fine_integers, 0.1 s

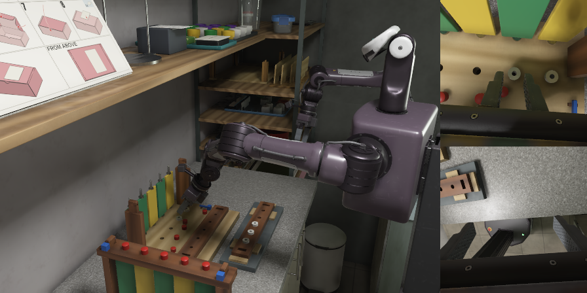R 441 -345 232, 5 29 -96, 11 -95 -28, 110. L 690 123 75, 52 12 -84, 22 -98 -1, 28. Base. Camera -130 1121 828, 51 -78 -37, -84 -55 0
44090,-34452,23185,-28436,-1449,-972,11000,69028,12324,7497,-29350,-3226,-8568,2802,0,0,0

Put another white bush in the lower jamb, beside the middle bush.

44059,-34464,23192,-28428,-1450,-976,11000,70467,12515,7299,-29260,-3265,-8906,2802,4,-1,3
